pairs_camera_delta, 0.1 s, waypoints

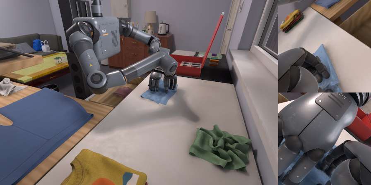R 176 -16 932, 1 88 47, 41 -43 80, 28, tips 18 27 122, 26 71 124, 6 72 124, -15 71 121. L 93 -31 962, -1 89 46, 41 -42 81, 23, tips 18 -31 121, 26 -70 124, 6 -72 123, -15 -71 121. Base. Camera 1199, 0 -88 -47

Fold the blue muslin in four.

R: position x=+1 y=+4 z=+1 rotation rx=+0.1 ry=-0.1 rz=+0.5 grip=-28 thumb thumb_x=+1 thumb_y=+19 thumb_z=-4 index index_x=-2 index_y=-13 index_z=-2 middle middle_x=+0 middle_y=-9 middle_z=-2 ring ring_x=+0 ring_y=-6 ring_z=+0 | L: position x=+0 y=+2 z=+2 rotation rx=+0.3 ry=-0.1 rz=-0.1 grip=-23 thumb thumb_x=+1 thumb_y=-12 thumb_z=-3 index index_x=+0 index_y=+9 index_z=-1 middle middle_x=+0 middle_y=+7 middle_z=-1 ring ring_x=+0 ring_y=+6 ring_z=+0 | base forward=+0 left=+0 turn_left=+0.0
